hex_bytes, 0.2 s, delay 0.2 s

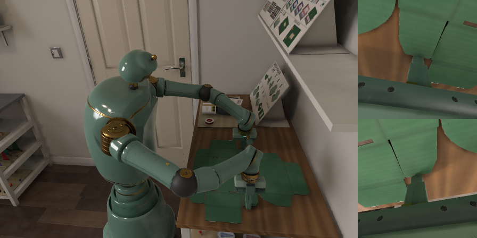R 218 826 697, -3 97 -23, 99 -1 -14, 0. L 278 826 1076, 5 97 23, -99 1 15, 0. Base. Camera 845, -4 51 86, 100 7 0

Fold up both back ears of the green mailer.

8726EB7E4800800800FFF7829168107FC80181AFFF800800800
